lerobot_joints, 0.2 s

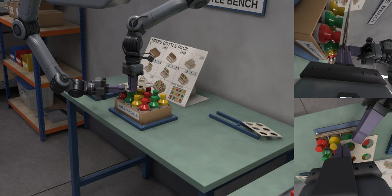R joints 70 10 -124 107 -59 -29 30, 251 -44 142, 0 0 -100, 42 91 0, 7. L joints 10 33 -99 78 46 33 -54, 248 9 134, 50 -87 0, -1 0 100, 2. Torso joints 668. Base. Camera -1078 -790 704, 83 42 -37, 46 -89 3
{"right_j1.pos": 70.5, "right_j2.pos": 9.7, "right_j3.pos": -124.0, "right_j4.pos": 107.2, "right_j5.pos": -59.1, "right_j6.pos": -29.1, "right_j7.pos": 30.2, "right_grip.pos": 8, "left_j1.pos": 10.4, "left_j2.pos": 33.3, "left_j3.pos": -99.0, "left_j4.pos": 77.5, "left_j5.pos": 46.2, "left_j6.pos": 32.6, "left_j7.pos": -54.4, "left_grip.pos": 2, "t1.pos": 668.2, "forward.pos": 0.0, "left.pos": 0.0, "turn_left.pos": 0.0}

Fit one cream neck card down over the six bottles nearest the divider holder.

{"right_j1.pos": 70.5, "right_j2.pos": 9.7, "right_j3.pos": -123.9, "right_j4.pos": 107.2, "right_j5.pos": -59.2, "right_j6.pos": -29.1, "right_j7.pos": 30.3, "right_grip.pos": 20, "left_j1.pos": 10.5, "left_j2.pos": 33.3, "left_j3.pos": -99.1, "left_j4.pos": 77.6, "left_j5.pos": 46.1, "left_j6.pos": 32.5, "left_j7.pos": -54.6, "left_grip.pos": 0, "t1.pos": 668.2, "forward.pos": 0.0, "left.pos": 0.1, "turn_left.pos": 0.0}
